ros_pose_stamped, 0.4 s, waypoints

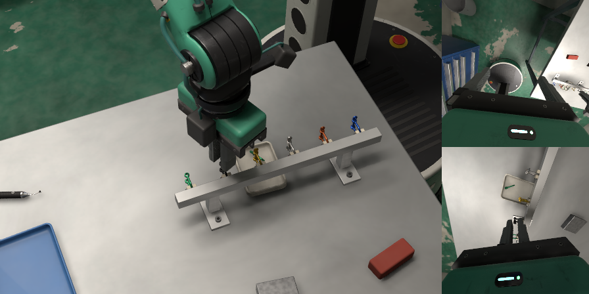R 388 -559 79, 0 0 -100, 96 28 0, 11. L 574 -73 322, 0 0 -100, 0 -100 0, 110. Camera 884 -813 887, -52 26 -82, 47 88 -1
right_pose: {position: {x: 0.3882, y: -0.5586, z: 0.0792}, orientation: {x: 0.598, y: 0.801, z: 0.000, w: 0.002}}
right_gripper: {position: 0.0115}
left_pose: {position: {x: 0.5735, y: -0.0726, z: 0.3215}, orientation: {x: -1.000, y: 0.000, z: 0.001, w: 0.001}}
left_gripper: {position: 0.1100}

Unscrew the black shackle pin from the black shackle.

right_pose: {position: {x: 0.3882, y: -0.5586, z: 0.0792}, orientation: {x: 0.886, y: 0.464, z: 0.001, w: 0.001}}
left_pose: {position: {x: 0.5736, y: -0.0725, z: 0.3212}, orientation: {x: -1.000, y: -0.001, z: 0.000, w: 0.000}}
